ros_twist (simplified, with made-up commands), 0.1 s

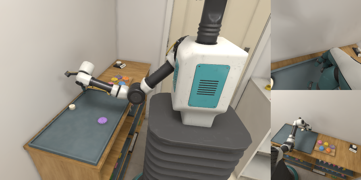R 606 -300 99, 6 -1 -100, 54 -84 4, 27, tips 15 18 125, 15 76 126, 6 44 74, -10 40 66, -21 39 59. Base. Camera 171 539 650, 9 -85 -52, -99 -13 4

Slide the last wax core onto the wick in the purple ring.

twist: {linear: {x: 0.091, y: 0.217, z: -0.022}, angular: {x: 0.00, y: 0.00, z: 0.00}}
gripper: {position: 0.027}
thumb: {thumb_x: 0.000, thumb_y: 0.000, thumb_z: 0.000}
index: {index_x: 0.000, index_y: 0.000, index_z: 0.000}
middle: {middle_x: 0.000, middle_y: 0.000, middle_z: 0.000}
ring: {ring_x: 0.000, ring_y: 0.000, ring_z: 0.000}
little: {little_x: 0.000, little_y: 0.000, little_z: 0.000}
cmd_vel: {linear: {x: 0.000, y: 0.000}, angular: {z: 0.00}}
